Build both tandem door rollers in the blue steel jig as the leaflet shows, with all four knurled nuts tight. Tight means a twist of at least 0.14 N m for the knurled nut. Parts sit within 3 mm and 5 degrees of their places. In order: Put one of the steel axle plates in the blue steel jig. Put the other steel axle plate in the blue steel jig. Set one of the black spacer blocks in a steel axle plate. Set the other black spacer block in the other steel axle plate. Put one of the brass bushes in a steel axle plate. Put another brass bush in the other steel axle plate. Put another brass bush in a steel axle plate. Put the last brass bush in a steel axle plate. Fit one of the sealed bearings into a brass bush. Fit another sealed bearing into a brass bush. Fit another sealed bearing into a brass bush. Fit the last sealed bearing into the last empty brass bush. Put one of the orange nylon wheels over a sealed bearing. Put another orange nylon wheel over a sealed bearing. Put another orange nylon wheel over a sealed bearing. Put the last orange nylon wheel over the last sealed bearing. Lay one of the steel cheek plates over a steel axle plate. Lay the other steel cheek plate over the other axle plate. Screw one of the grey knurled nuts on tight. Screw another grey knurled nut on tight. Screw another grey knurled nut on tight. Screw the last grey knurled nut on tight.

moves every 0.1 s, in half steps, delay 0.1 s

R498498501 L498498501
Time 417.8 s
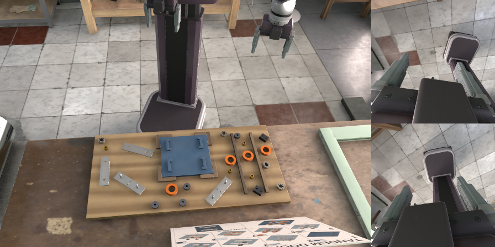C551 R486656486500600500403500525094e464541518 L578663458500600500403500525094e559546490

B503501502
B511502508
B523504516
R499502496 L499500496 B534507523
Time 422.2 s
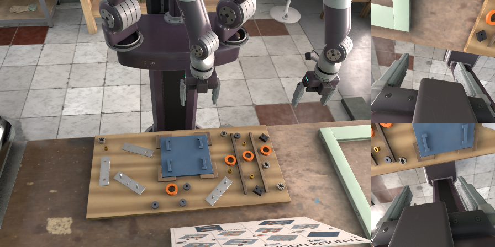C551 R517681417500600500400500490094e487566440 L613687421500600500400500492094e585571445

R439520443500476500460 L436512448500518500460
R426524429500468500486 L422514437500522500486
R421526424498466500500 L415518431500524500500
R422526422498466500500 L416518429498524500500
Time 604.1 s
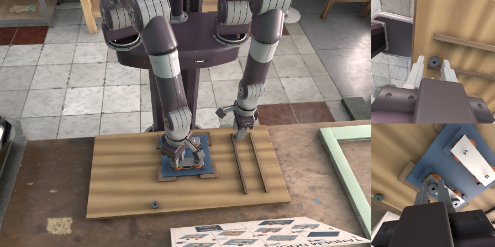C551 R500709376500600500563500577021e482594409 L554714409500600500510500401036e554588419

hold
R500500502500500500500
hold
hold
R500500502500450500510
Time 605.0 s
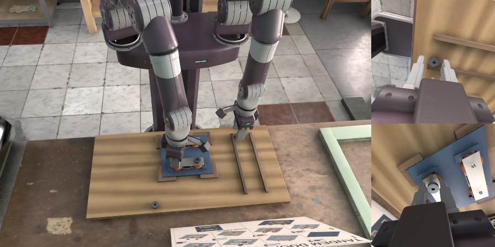C551 R500709376500600500511500599028e482594409 L555714409499600500510500401036e554588419

R500498502500384498500
R500498502500384500500
R500498502500384500500
R500498502500384500500
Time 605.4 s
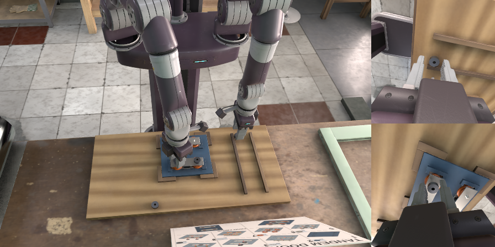C551 R500709376500600500431500572028e482594409 L555714409500600500510500401036e554588419

R498498501500384500500
R498500501500384500500
R498500501500384500500
R500498502500384500500
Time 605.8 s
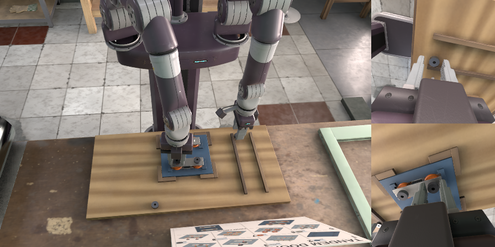C551 R500709376500600500400500493028e482594409 L555714409500600500510500401036e554588419

R500498502500384500500
R500498502500384500500
R498498501500384500500
R498498501500384500500
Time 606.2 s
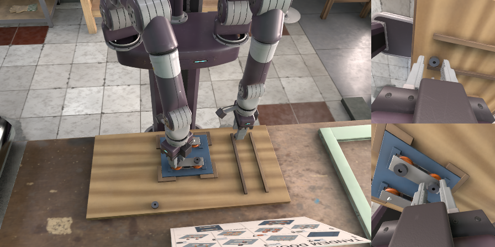C551 R500709376500600500442500419028e482594409 L555714409500600500510500401036e554588419

R500498502500384500500
R500498502500384500500
R500498502500384500500
R498500501500384500500
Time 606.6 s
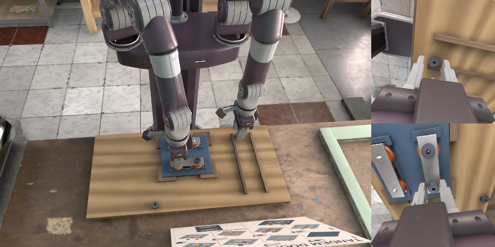C551 R500709376500600500525500403028e482594409 L555714409500600500510500401036e554588419

R498500501500384500500
R500498502500384500500
R500498502500384500500
R500498502500384498500
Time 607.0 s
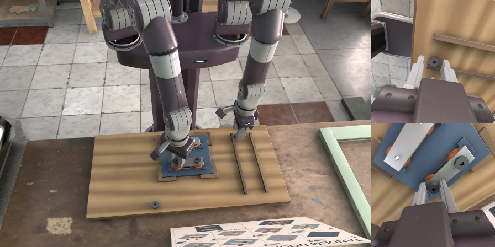C551 R500709376499600500590501457028e482594409 L555714409500600500510500401036e554588419

R498498501500400498486
R498498501498482500500
R500498502498568500500
R500498502500610500500
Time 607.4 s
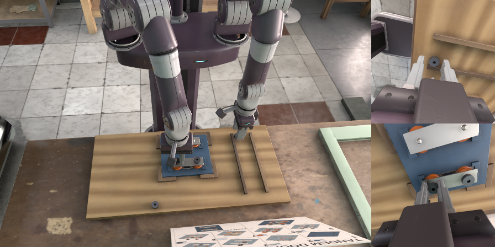C551 R500709376500600500600500494020e482594409 L555714409500600500510500401036e554588419

R500500502500618500500
R500500502500616500492
R500500502500616500500
R498500501500616500500
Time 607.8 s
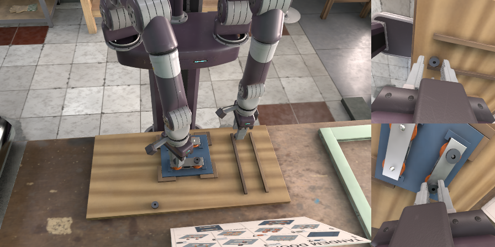C551 R500709376500600500560500420020e482594409 L555714409500600500510500401036e554588419

R498500501500616500500
R498500501500616500500
R500500502500616500500
R500500502500616500500
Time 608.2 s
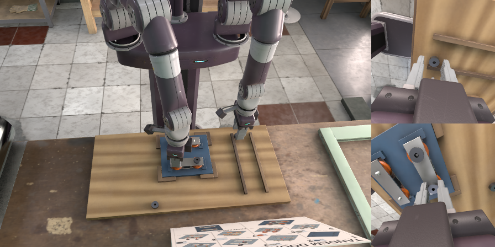C551 R500709376500600500476500403020e482594409 L555715409499600500510500401036e554588419

R500500502500616500500
R499500504500616500500
R499500504500616500500
R499500504500616500500
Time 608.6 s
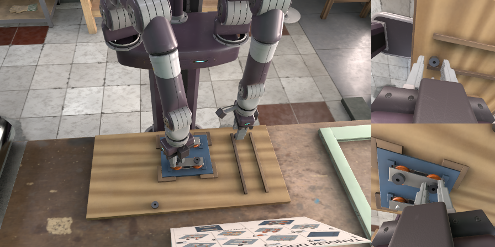C551 R500709376500600500410500456020e482594409 L554714409500600500510500401036e554588419

R499500504500616500500
R499500504500616500500
R499500504500616500500
R499500504500616500500
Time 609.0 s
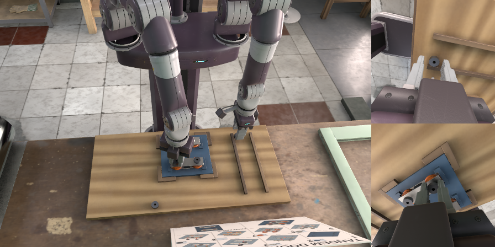C551 R500709376500600500409500541020e482594409 L554714409500600500510500401036e554588419

R499500504500616500500
R500500502500616500500
R500500502500616500500
R501500502500616500500
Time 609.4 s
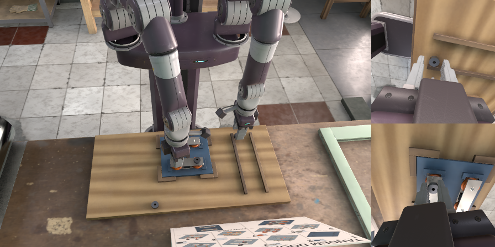C551 R500710376500600500473500596020e482594409 L554714409500600500510500401036e554588419

R501500502500616500500
R500500502500616500500
R500500502500600500510
R500500502500520500508
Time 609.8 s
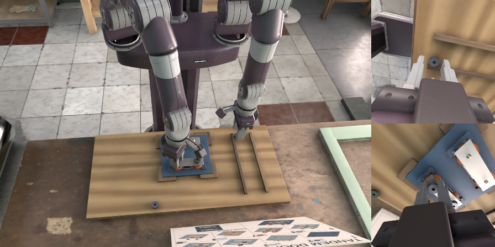C551 R500710376500600500555500583020e482594409 L554714409500600500510500401036e554588419

R500500502500432500500
R500498502498390500500
R500498502498384500500
R500498502500384500500
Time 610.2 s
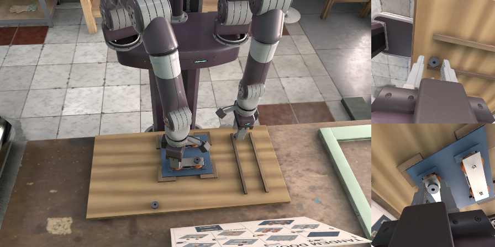C551 R500710376500600500511500599028e482594409 L555714409500600500510500401036e554588419

R498498501502384500500
R498498500500384500500
R500498500500384498500
R500498502500384498500
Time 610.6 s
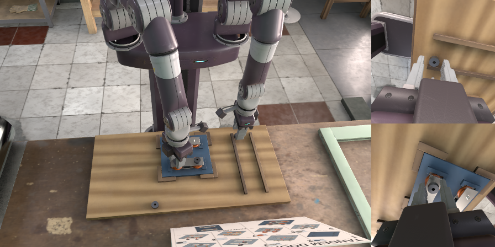C551 R500710376500600500431500572028e482594409 L555714409500600500510500401036e554588419

R498498501500384500500
R498498501500384500500
R500498502500384500500
R500498502500384500500
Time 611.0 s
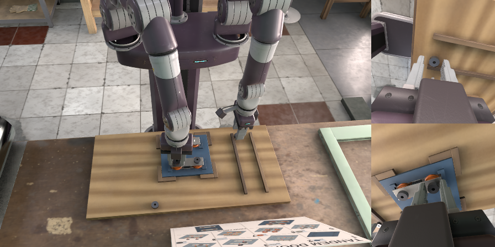C551 R500710376500600500400500493028e482594409 L555714409500600500510500401036e554588419

R500498502500384500500
R498498501500384500500
R498500501500384500500
R500500502500384500500
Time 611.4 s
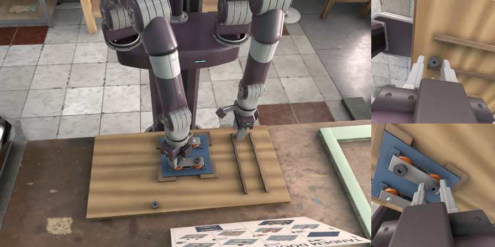C551 R500710376500600500442500419028e482594409 L555714409500600500510500401036e554588419

R500498502500384500500
R500498502500384500500
R498498501498384500500
R498498501498384500500
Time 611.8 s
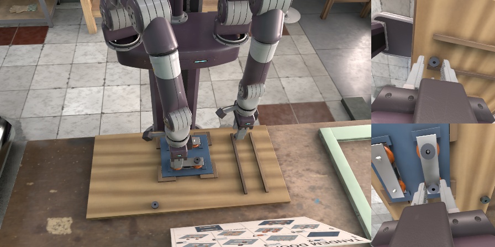C551 R500710376500600500525500403028e482594409 L555714409500600500510500401036e554588419

R500498502500384500500
R500498502500384500500
R500498502500384500500
R498498501500384500500
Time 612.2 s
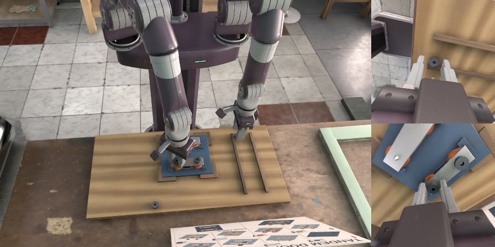C551 R500710376500600500590500457028e482594409 L555714409500600500510500401036e554588419

R498498501500392498500
R500498502500434498500
R500498502500476500500
hold
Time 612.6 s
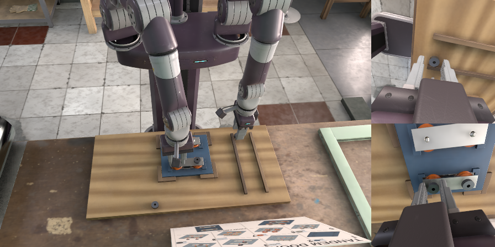C551 R500710376500600500598500518028e482594409 L554714409500600500510500401036e554588419

hold
R498498501500550500485
R498498501500598500500
R500498502498616500500
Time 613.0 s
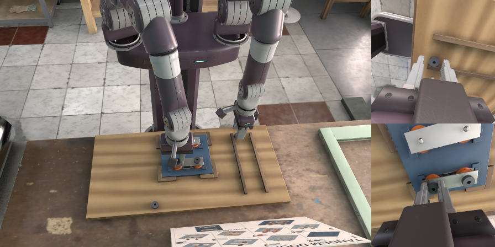C551 R500710376500600500600500494021e482594409 L555714409499600500510500401036e554588419

R500498502498616500500
R500498502500616500492
R500498502502616500500
R498498501500616500500
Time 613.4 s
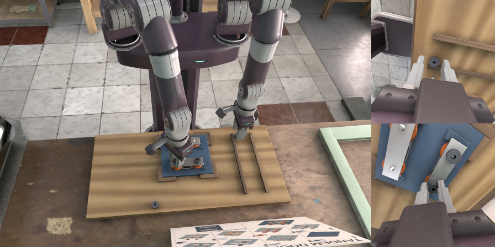C551 R500710376500600500560500420021e482594409 L555714409500600500510500401036e554588419

R498498501500616500500
R500498502500618500500
R500498502500618500500
R500498502500616500500
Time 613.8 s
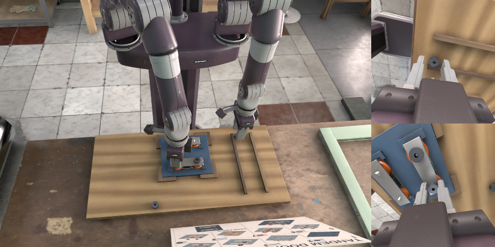C551 R500710376500600500476500403021e482594409 L555714409500600500510500401036e554588419

R500498502500616500500
R500498502500616500500
R500498502500616500500
R499498504500616500500
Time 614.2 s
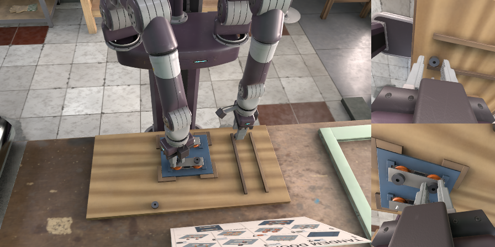C551 R500710376500600500410500456021e482594409 L554714409500600500510500401036e554588419

R499498504500616500500
R499498504500616500500
R499498504500616500500
R500498502500616500500
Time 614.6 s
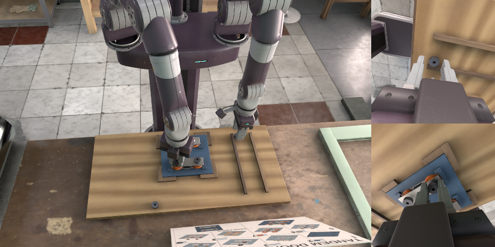C551 R500710376500600499409500541021e482594409 L554715409500600500510500401036e554588419

R500500502500616498500
R500500502500616498500
R500498502500616500500
R500498502500616500500
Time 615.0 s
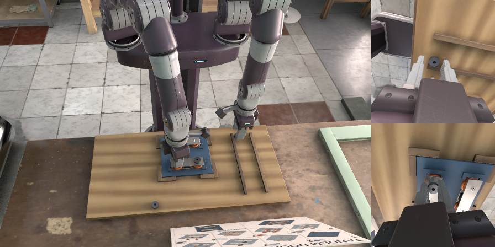C551 R500710376500600500473500596021e482594409 L554714409500600500510500401036e554588419

R500498502500616500500
R500498502500616500500
R500498502500600500510
R500498502500520500507
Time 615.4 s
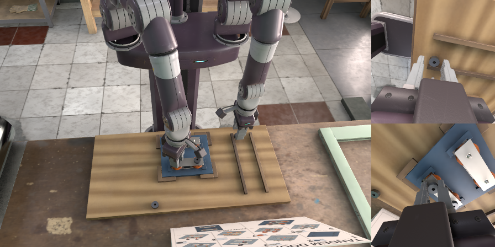C551 R500710376500600500555500583021e482594409 L555714409500600500510500401036e554588419

R500498502500432500500
R500500502500390500500
R498500501500384500500
R498498501500384500500
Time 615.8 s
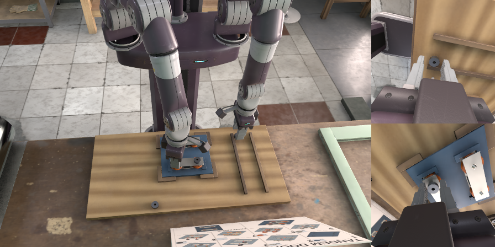C551 R500710376500600500511500599028e482594409 L555714409500600500510500401036e554588419

R498498501500384498500
R500498502500384498500
R500498502500384500500
R500498502500384500500
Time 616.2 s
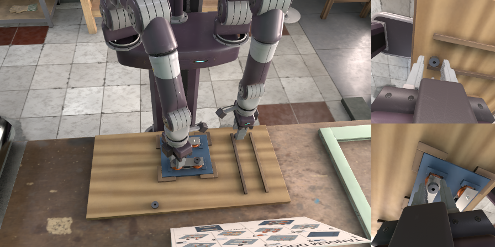C551 R500710376500600500431500572028e482594409 L555714409500600500510500401036e554588419

R500498502500384500500
R498498501500384500500
R498498501500384500500
R500498502500384500500
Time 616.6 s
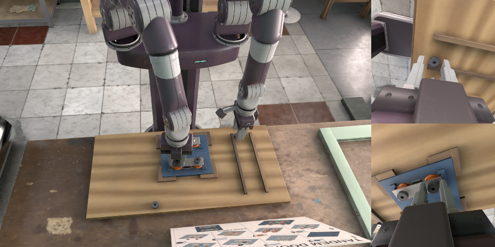C551 R500710376500600500400500493028e482594409 L555714409500600500510500401036e554588419

R500500502500384500500
R500500502500384500500
R498498501500384500500
R498498501500384500500
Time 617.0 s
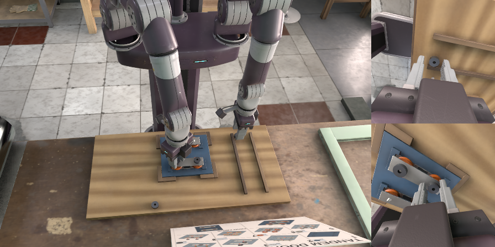C551 R500710376500600500441500419028e482594409 L555714409500600500510500401036e554588419

R500498502500384500500
R500498502500384500500
R500498502500384500500
R498498501500384500500
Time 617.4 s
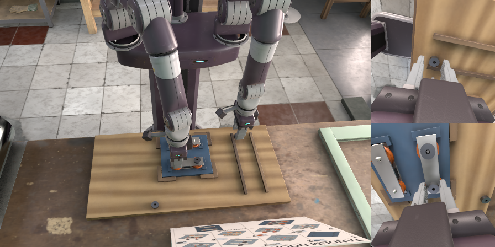C551 R500710376500600500525500403028e482594409 L555714409500600500510500401036e554588419

R498498501500384498500
R500498502500384498500
R500498502498384500500
R498498501498384500500
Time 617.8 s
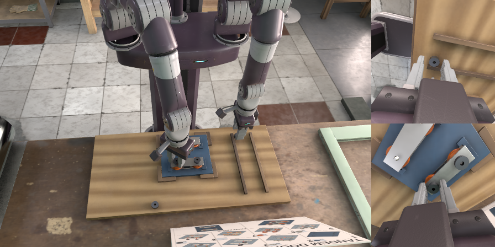C551 R500710376500600500590500457028e482594409 L554714409500600500510500401036e554588419

R498498501500400500486
R500500502500482500500
R500500502500568500500
R500500502500610500500
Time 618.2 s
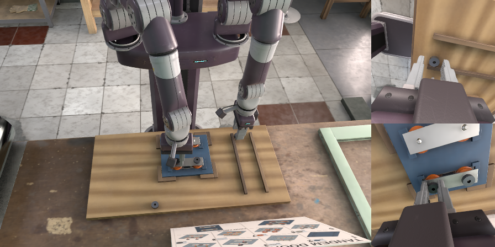C551 R500710376500600500600500494021e482594409 L554714409500600500510500401036e554588419

R500500502500618500492
R500500502500618500500
R500500502500616500500
R500500502500616500500
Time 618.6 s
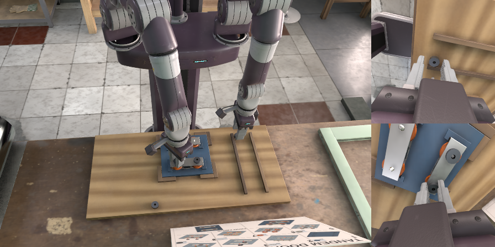C551 R500710376500600500559500419020e482594409 L555714409500600500510500401036e554588419

R500500502500616500500
R500500502500616500500
R500500502500616500500
R500500502500616500500
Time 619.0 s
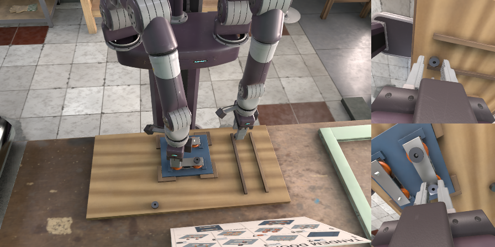C551 R500710376500600500476500403020e482594409 L554714409500600500510500401036e554588419

R500500502500616500500
R500500502500616500500
R500500502500616500500
R500500502500616500500
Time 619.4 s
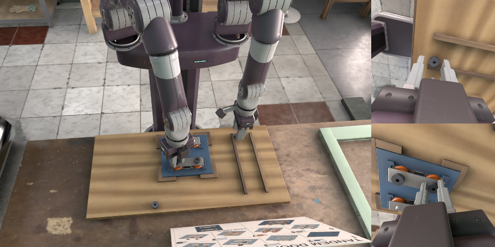C551 R500710376500600500410500456020e482594409 L554714409500600500510500401036e554588419

R500500502500616500500
R500500502500616500500
R500500502500616500500
R500500502500616500500
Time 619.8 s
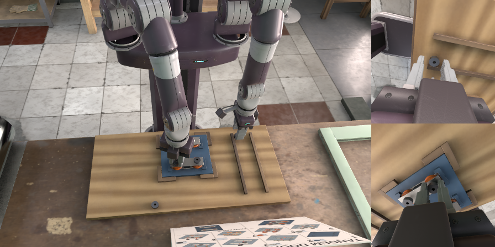C551 R500710376500600500409500541020e482594409 L554714409500600500510500401036e554588419

R500498502500500500500
hold
hold
hold
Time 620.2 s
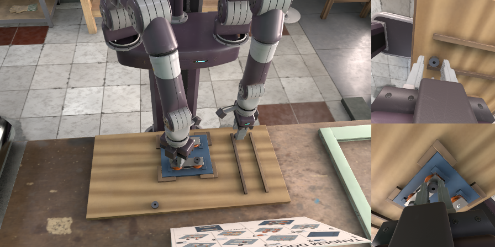C551 R500710376500600500414500551020e482594409 L555715409499600500510500401036e554588419

hold
R498498501500506500500
R498498501500534500500
R498498501500564500500
R500498502500570500500
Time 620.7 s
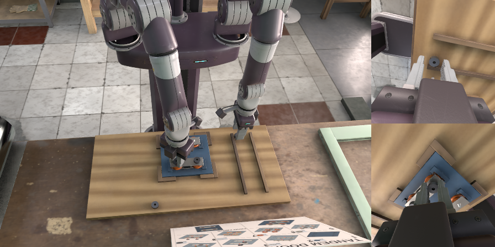C551 R500710376500600500419500559021e482594409 L555714409499600500510500401036e554588419

R500498502500562500500
R500498502500546500500
R500498502498532500500
R498498501498524500500
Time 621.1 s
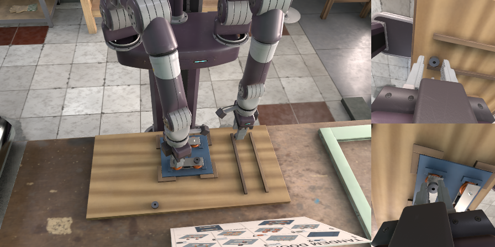C551 R500710376500600500453500588021e482594409 L555714409500600500510500401036e554588419

R498498501500516500500
R500498502500510500500
hold
hold
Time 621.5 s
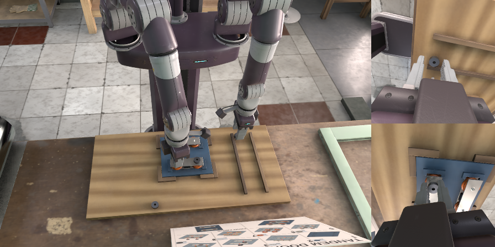C551 R500710376500600500464500593020e482594409 L555714409500600500510500401036e554588419

R500498502500500500510 L502512500
L504524499500502500500
L504518499
L500506500498500500500
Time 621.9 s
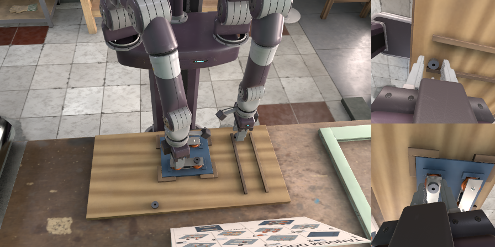C551 R500710376500600500464500593030e482594409 L555717408500600501509501400036e554591418

hold
hold
hold
L500498500500500500464
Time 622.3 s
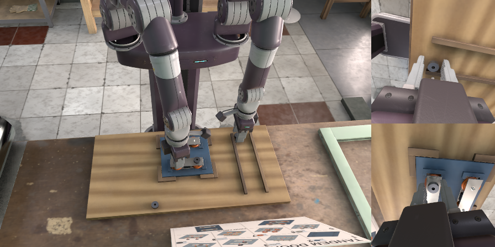C551 R500710376500600500464500593030e482594409 L555718408500600500509500400036e554592418

hold
hold
hold
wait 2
R495478497 L500476502
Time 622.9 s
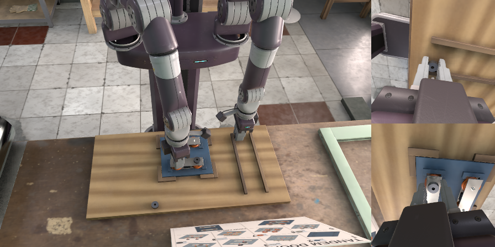C551 R500710376500600500464500593030e482594409 L555718408500600500509500400020e554592418

R493458488500494500500 L498454501
R485464474500460500500 L487442501500496500500e487450530
R480484462500422500505 L476442498500492500500e478454534
R477496456500402500500 L459456492502482500500e466466523
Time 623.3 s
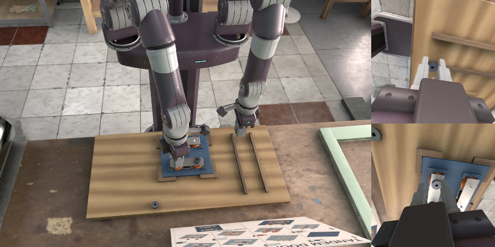C551 R498704373500600500453500588030e480591410 L554710408500600499511499401020e553584422

R476500453500398500500 L441474488502472500500e457482508
R476502451500396500500 L431488486500468500500e451496501
R478502454500394500500 L429496486500466500500e451500497
R477504456498394500500 L429498486500466502500e454504495
